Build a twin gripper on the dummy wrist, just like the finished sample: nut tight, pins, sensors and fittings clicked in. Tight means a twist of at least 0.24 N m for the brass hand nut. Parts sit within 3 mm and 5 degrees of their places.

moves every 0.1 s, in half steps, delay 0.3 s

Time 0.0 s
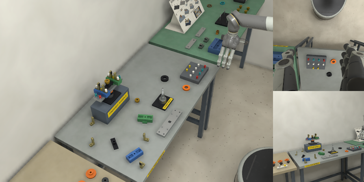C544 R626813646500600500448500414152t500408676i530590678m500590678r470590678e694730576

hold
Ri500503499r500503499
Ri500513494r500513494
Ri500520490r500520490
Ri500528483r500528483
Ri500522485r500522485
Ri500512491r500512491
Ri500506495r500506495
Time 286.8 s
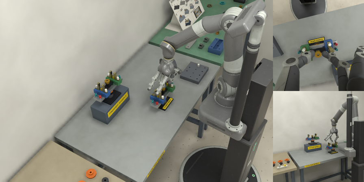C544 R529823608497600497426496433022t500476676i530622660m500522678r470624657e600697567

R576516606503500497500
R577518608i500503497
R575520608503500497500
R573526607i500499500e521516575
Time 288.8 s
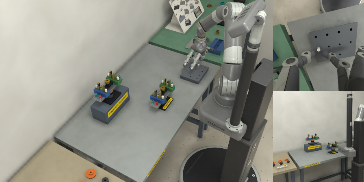C544 R589852692500600499426500432023t500476676i530623658m500522678r470625657e615718623

hold
R500508500
R500516500
R500526500
R500532500t500504500m500496500
R498528499t500505500m500495500
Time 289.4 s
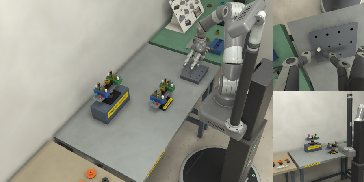C544 R589853692500600500426500432023t500476676i530623658m500522678r470625657e615718623

R498518499t500505500
Rt500505500m500495500
R500502500t500505500m500495500
Rt500505500m500495500
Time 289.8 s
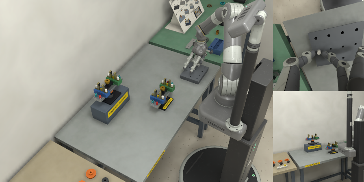C544 R589860692500600499426500432016t500479676i530623658m500518678r470625657e615722627

Rt500507497i500499500m500488495r500498501
Rt500515493i500496503m500476488r500495504
Rt500522489i500493506m500467481r500492507
Ri500494505m500468482r500492506
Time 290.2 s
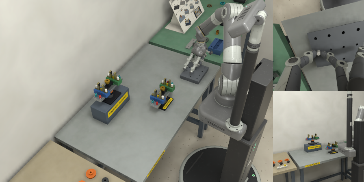C544 R589860692500600500426500432010t500482676i530623658m500516679r470625657e615722627

Ri500495504m500467482r500494504
R500498500t500522490i500495503m500466482r500495504
R500486500t500522489i500495503r500493505
R501472498i500497502r500492505
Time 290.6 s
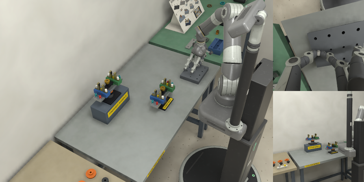C544 R589860692500600500426500432007t500484675i530614666m500514677r470613666e615722627

R496462494i500494504r500497502
R487456485
R466450468500498500500i500497502m500466481r500499500
R447446448500496500500
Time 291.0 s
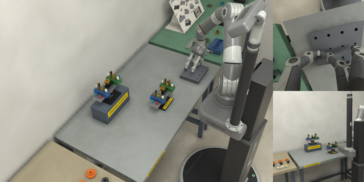C544 R589856692500600500426500433007t500484675i530609670m500514678r470605672e615719624

R431442428500494500500
R422440420497494501500r500496502
R417442415497494501500r500495502
R415446414497494501500
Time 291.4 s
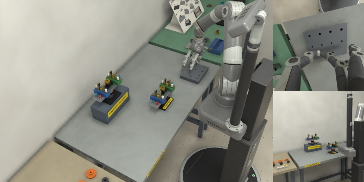C544 R580845683500600500428500431007t500484675i530605672m500514678r470604672e611710612

R416448413497492501500r500496502
R414450412497490501500r500496502
R413454411497490501500
R413458411496492500500
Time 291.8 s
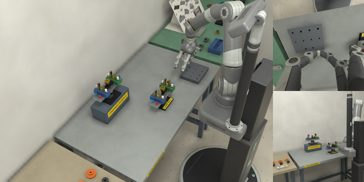C544 R562832664499600500431499427007t500484675i530605672m500514678r470598675e605703596

R413460411496492500500
R411464410497492503500
R410472408497492503500
R410478408497492501500
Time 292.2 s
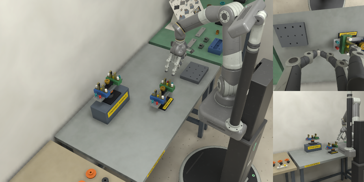C544 R545823647499600499436499423007t500484675i530605672m500514678r470595676e601700587

R407486409497492501500
R407498409497492501500e477510523
R413518411497492501500e468516538
R423536422497494503500
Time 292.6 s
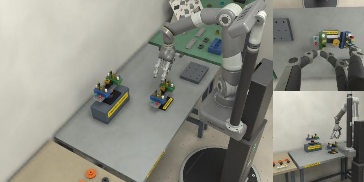C544 R523816624499600498441498419007t500484675i530605672m500514678r470595676e596699581

R441552441498496504500
R462558461499496502500
R483548479
R494532493
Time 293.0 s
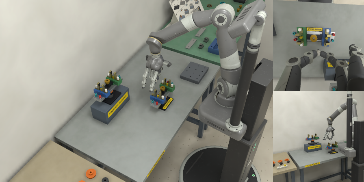C544 R504821606499600496445496416007t500484675i530605672m500514678r470595676e587703590

R498514499
R500504500
hold
hold
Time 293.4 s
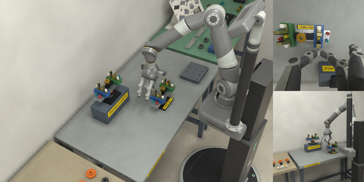C544 R500831602499600496446496416007t500484675i530605672m500514678r470595676e582706594

hold
hold
hold
R503500499
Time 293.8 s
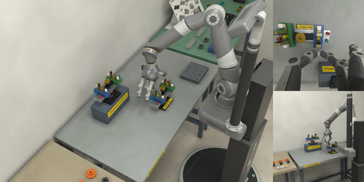C544 R500831602498600496446496416007t500484675i530605672m500514678r470595676e582706594

R505500498
R511500496
R511500494500498500500
R509500495
R504502500
R502504501
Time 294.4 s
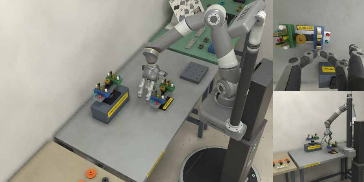C544 R502831601498600496447496415007t500484675i530605672m500514678r470595676e584705593

R500506500
R500506500
R500508500
R500508500
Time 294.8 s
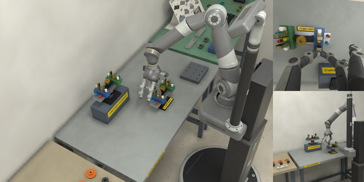C544 R503832601498600496447496415007t500484675i530605672m500514678r470595676e584705593

R500508500
R500508500
hold
hold
